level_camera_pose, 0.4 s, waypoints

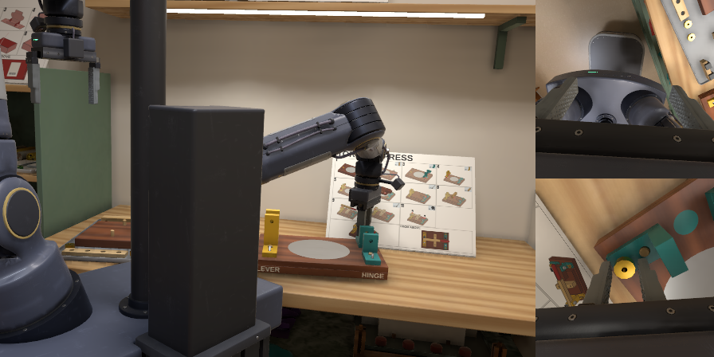R 279 367 1319, 0 100 1, -52 1 -85, 31. L -403 32 1006, 0 100 0, 64 0 77, 110. Base. Camera 436, 1 17 98, 100 -4 0
R570592580500600501448501415031 L399508502500600500564500577110 B500500500

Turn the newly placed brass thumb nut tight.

R570592580499600501529501404031
